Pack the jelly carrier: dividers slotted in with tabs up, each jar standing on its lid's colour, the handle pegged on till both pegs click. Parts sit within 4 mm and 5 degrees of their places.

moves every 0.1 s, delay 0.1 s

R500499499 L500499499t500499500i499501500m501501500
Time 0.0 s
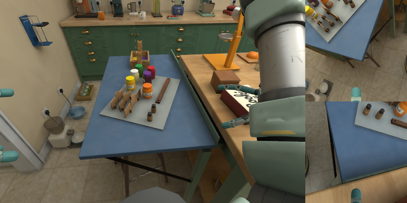C539 R558583340423556531546515588142t500418647i571541647m429541647e552503334 L418561302561555556570495428142t500582647i571459647m429459647e368590239 E470539

L489496494496495499500t500491500i492505500m508505500
L472493486489487498500t500488500i490506500m510506500
L455488478483478496500t500489500i490505500m510506500
R500498498 L447486473480473494500t500492500i491505500m509505500e479469467
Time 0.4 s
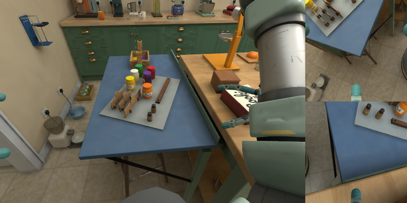C539 R558583340423556530546515588142t500418647i571541647m429541647e552503333 L411559299556560557578487438125t500571647i561465647m439465647e364585234 E470539

L446484470481471493500t500494500i490505500m510505500
L447484469482471492500t500495500i490506500m510505500
L450482467484471491500t500495500i491506500m510505500
L452482465486471490500t500493500i497502500m504502500e489475461
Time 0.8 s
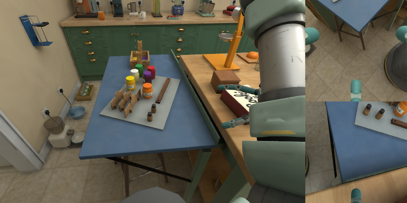C539 R558583340423556530546515588142t500418647i571541647m429541647e552503334 L394555290543568560590471468106t500564647i552470647m448470647e359577224 E470539

L463484471490477492500t500492500i496502500m504502500
L479490482494486495500t500492500m502502500
Lt500499500i492504500m507505500
Lt500485499i475515496m525515496
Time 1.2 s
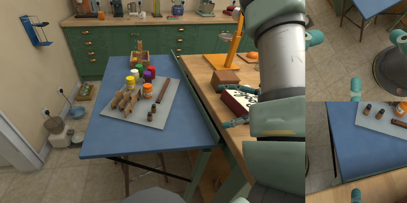C539 R558582340423556530546515588142t500418647i571541647m429541647e552503334 L382551282534571561592460495092t500555647i546473647m454473647e356570213 E470539

Lt500498500i500501500m500500499
L501499499t500492499i494503499m506503499
Lt500505500i513493501m487492501
Li508495500
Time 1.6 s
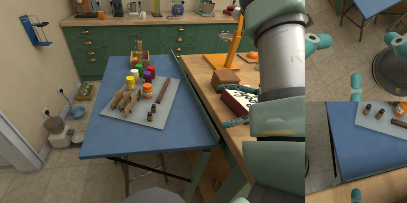C539 R558582340423556530546515588142t500418647i571541647m429541647e552503334 L382551282534571561592461495075t500549646i538478646m462478646e356570213 E470539

L501498498
L501498498
hold
hold
hold
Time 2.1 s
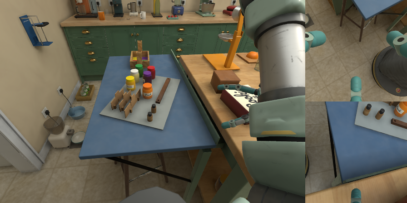C539 R558582340423556530546515588142t500418647i571541647m429541647e552503334 L382550282534571561592461495090t500553647i546474646m454473646e356569212 E470539

B500501499
B501504496
B503508491
B505513485
B506518480
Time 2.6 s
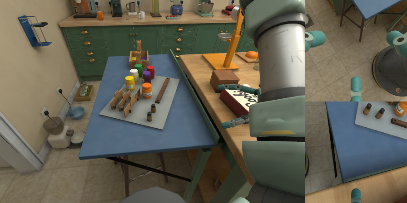C539 R558583340423556530546515588142t500418647i571541647m429541647e551503334 L382550282534572561592461495090t500553647i546474646m454473646e355569212 E470539

B508522476
B510526472
B511530467
B512534462
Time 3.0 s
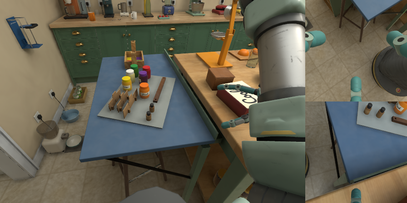C539 R558582340423556530546515588142t500418647i571541647m429541647e551503333 L382550282534572561592461495090t500553647i546474646m454473646e354569214 E470539

B514538457
B516542453
B518546449
B519549446
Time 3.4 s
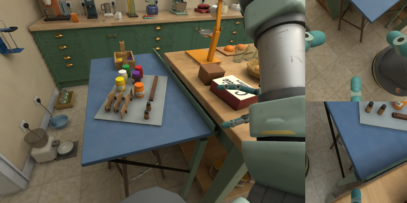C539 R558583340423556530546515588142t500418647i571541647m429541647e551503334 L382550282534572561592461495090t500553647i546474646m454473646e355569213 E470539

B521552442
B522555438
B523558434
B524561431
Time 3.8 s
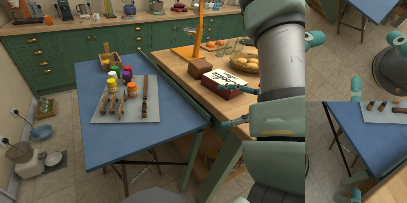C539 R558582340423556530546515588142t500418647i571541647m429541647e552503334 L382550282534572561592461495090t500553647i546474646m454473646e355570213 E470539

B526564428
B527566426
B528568423
B529570421
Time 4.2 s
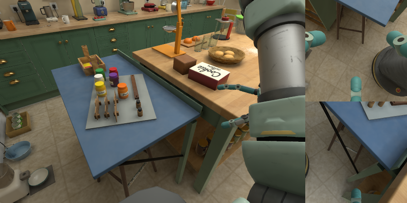C539 R558582340423556531546515588142t500418647i571541647m429541647e552503334 L382550282534572561592461495090t500553647i546474646m454473646e355569213 E470539

B530572419
B531573418
B531574416
B532575415
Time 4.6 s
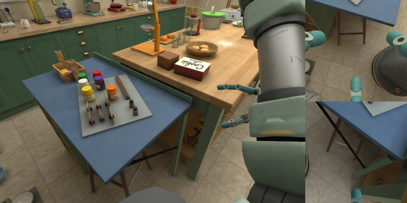C539 R558582340423556531546515588142t500418647i571541647m429541647e552503334 L382550282534571561592461495090t500553647i546474646m454473646e356570213 E470539

B532576414
B532576413
B532577413
B533577413
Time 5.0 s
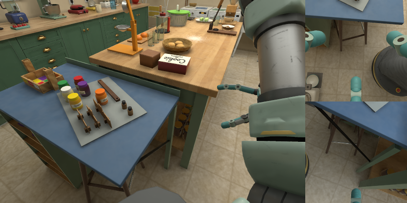C539 R558582340423556531546515588142t500418647i571541647m429541647e551503332 L382551282534571561592461495090t500553647i546474646m454473646e351570217 E470539

B533577414
B532575414
B531575415
B531574416
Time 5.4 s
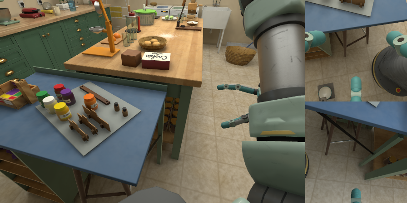C539 R558582340423556531546515588142t500418647i571541647m429541647e552504334 L382551282534571561592461495090t500553647i546474646m454473646e356570213 E470539

B531573418
B530571419
B529570421
B528568423
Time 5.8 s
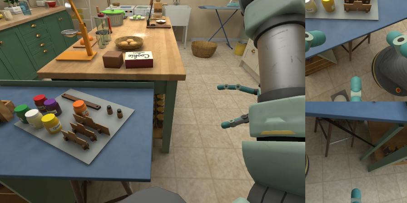C539 R558582340423556531546515588142t500418647i571541647m429541647e552503334 L382551282534571561592461495090t500553647i546474646m454473646e356570213 E470539

B527566426
B526563429
B524561432
B523558435
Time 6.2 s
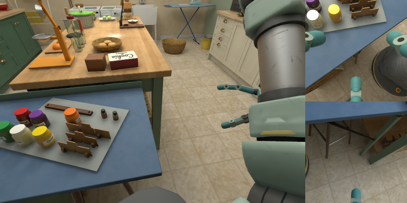C539 R558582340423556531546515588142t500418647i571541647m429541647e552503332 L382551282534571561592461495090t500553647i546474646m454473646e353569216 E470539

B522555438
B521552441
B519548445
B517545449
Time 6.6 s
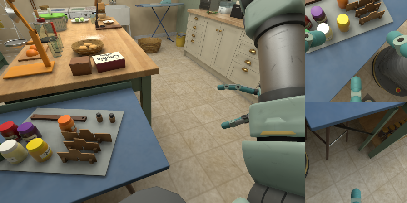C539 R558582340423556531546515588142t500418647i571541647m429541647e553503334 L382551282534571561592461495090t500553647i546474646m454473646e356569213 E470539

B516541454
B514538458
B513534463
B511530467
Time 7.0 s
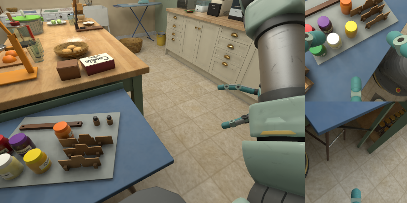C539 R558582340423556531546515588142t500418647i571541647m429541647e552503333 L382551282534571561592461495090t500553647i546474646m454473646e354569214 E470539

B509526472
B507521476
B506517481
B505512486
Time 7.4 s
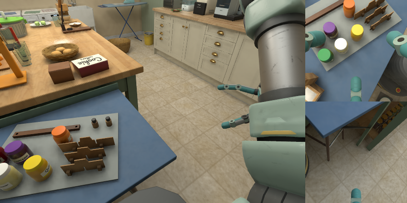C539 R558582340423557531546515588142t500418647i571541647m429541647e553503333 L382551282534571561592460495090t500553647i546474646m454473646e356569213 E470539

B503508491
hold
hold
hold
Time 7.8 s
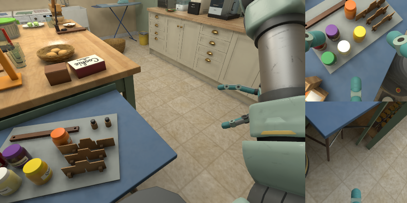C539 R558582340423557531546515588142t500418647i571541647m429541647e553503334 L382551282534571561592460495090t500553647i546474646m454473646e356569212 E470539

hold
hold
hold
hold
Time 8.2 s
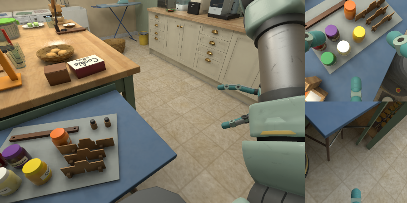C539 R558582340423556530546515588142t500418647i571541647m429541647e552503334 L382550282534571561592461495090t500553647i546474646m454473646e356569212 E470539

hold
hold
E506501
E525503
E555506
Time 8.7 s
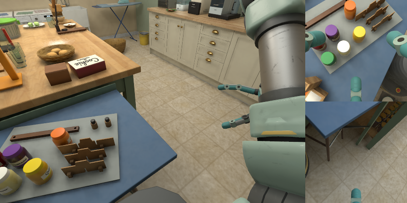C539 R560582339424556532548515587142t500418647i571541647m429541647e554503333 L383550284535571560592461493090t500553647i546474646m454473646e355569215 E471539

E590509
E622513
E644515
E656517
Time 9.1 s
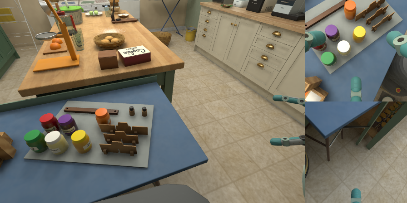C542 R593582311439556555574515566142t500418647i571541647m429541647e585503307 L408550318553571545584461463090t500553647i546474646m454473646e359569263 E491541

E654516
E640515
E614512
E579508
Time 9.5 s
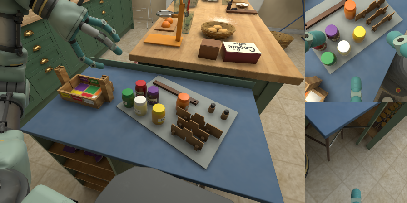C545 R622580241482556581598515512142t500418647i571541647m429541647e614501242 L474548353570571507548461422090t500553647i546474646m454473646e403567336 E526545

hold
hold
hold
hold
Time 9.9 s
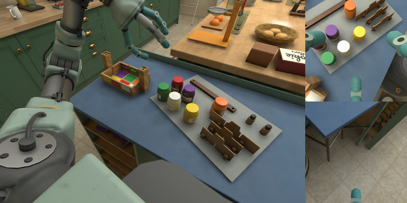C546 R622580215499556583598515491142t500418647i571541647m429541647e614501218 L500548355569571492531461413090t500553647i546474646m454473646e427567353 E538546

hold
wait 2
L495502503497495504500t500492500i493504500m507504500
L490506508494490508500t500488500i489506500m510506500
L483511516489482514500t500488500m510506500
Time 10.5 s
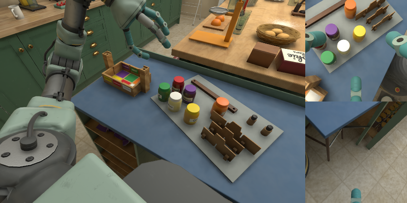C546 R622580215499556583598515491142t500418647i571541647m429541647e614501217 L500549356567574493536459416078t500547647i541476647m459476647e426566353 E538546

L478514520487476518500t500499500i499501500m501501500
L474517525486470521500t500489498i486508497m514508497e478472494
L472518526487466522500t500496500i497502500m503502500e477468493
Re500501502 L471520527489463522500i496502500m504502500e479467492
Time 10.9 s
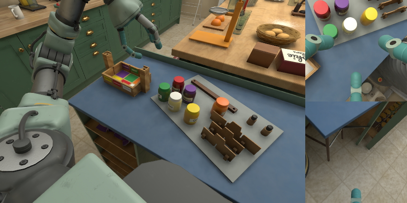C546 R622580215499556583598515491142t500418647i571541647m429541647e614501217 L491555365550587499569460439055t500536646i531482645m469482645e419557351 E538546

Re500501503 L470520527491462521500i502499501e484470493
L470520528493461520500e488472493
L470521528496460520500e493474495
L471521528498460519500e498476497
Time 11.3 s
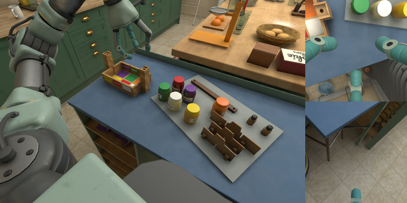C546 R622580215499556583598515491142t500418647i571541647m429541647e614501217 L481563375525596508595476481058t500538647i532482646m468481646e413547348 E538546

L471522527501460519500e500480498
L471521527504459517500e502482499
L471522527507459517500e504484500
L471522527510459516500e506485501
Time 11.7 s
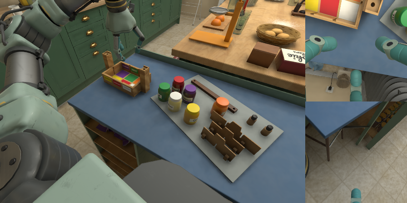C546 R622580215499556583598515491142t500418647i571541647m429541647e614501217 L471570384502599515597495523058t500538647i532481646m468481646e413542348 E538546

L471524527512460515500e508487502
L472529527514461514500e508493503
L473538526516464513500e509497504
L478547521514471510500e508505505
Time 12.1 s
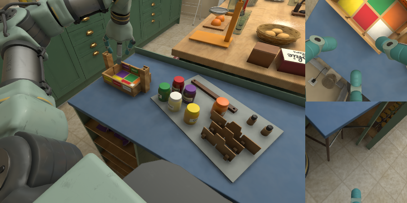C546 R622580215499556583598515491142t500418647i571541647m429541647e614501217 L461579394475594523576504565058t500538647i532481646m468481646e414537348 E538546

L484552514511480507500e507508505
L491546507506489503500e506512505
L496535502503495501500
L499519500
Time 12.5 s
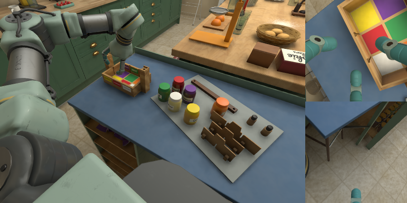C546 R622580214499556583598515491142t500418647i571541647m429541647e614501217 L455595399462588527558501581058t500538647i532481646m468481646e416540349 E538546

hold
hold
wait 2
L499499499
L497505497t500491500i493504500m507504500
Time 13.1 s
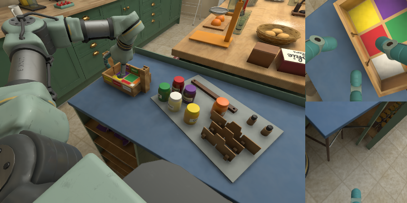C546 R622580214499556583598515491142t500418647i571541647m429541647e614501217 L455599399462588527558500582058t500538647i532481646m468481646e416542349 E538546

L493516494t500495499i495503499m505503499
L491529492t500483495i480512493m520512493
L492538493t500495500i496502500m503502500
L495539495i498501502m501501502
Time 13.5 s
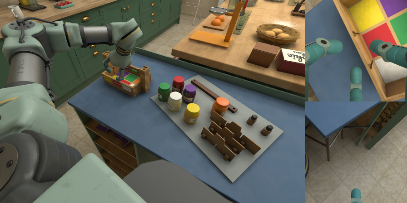C546 R622580215499556583598515491142t500418647i571541647m429541647e614501217 L453607398462588527558500582029t500524644i519489643m481489643e414546349 E538546

L498536497t500494499i493504498m507504498
L499525498t500478490i474515485m526515485
L500514499t500502501i502499501m498499501
hold
